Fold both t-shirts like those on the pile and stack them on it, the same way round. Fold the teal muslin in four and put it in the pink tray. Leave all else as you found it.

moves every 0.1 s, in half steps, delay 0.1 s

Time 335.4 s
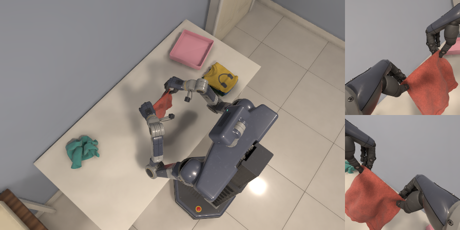C566 R502855453457590506418458540004t515530625i520548625m503549626r488547621l473549610e579889445 L476856424493590543544542420004t516467625i522448626m504449628r488453621l472451610e484888341

B498439500
B498436500
B498433500
B498431500
B497430500
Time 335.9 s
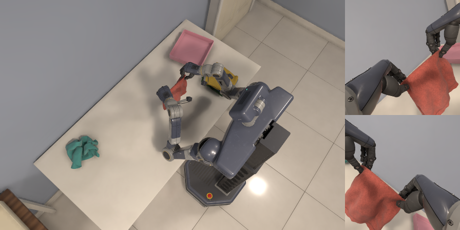C566 R526855479457590506419458540004t515530625i520548625m503549626r488547621l473549610e602889470 L500856450493590543544542420004t516467625i522448626m504449628r488453621l472451610e508888366

B497430500
B498430500
B498431500
B498433500
B498436500
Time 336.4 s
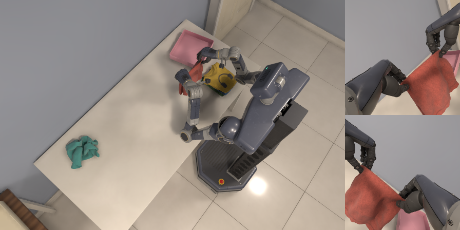C566 R552856508456590506419458540004t515530625i520548625m503549626r488547621l473549610e628889499 L527856479493590543544542420004t516467625i522448626m504449628r488453621l472451610e534888395

B498439500
B497442500
B498446500
B498451500
B499456500
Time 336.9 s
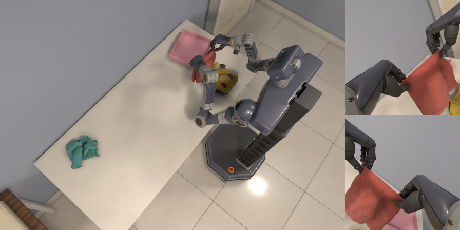C566 R575855532456590506419458540004t515530625i520548625m503549626r488547621l473549610e651889523 L549855503493590543544542420004t516467625i522448626m504449628r488453621l472451610e557888419

B499462500
B499468500
B499474500
B499481501
B499488500
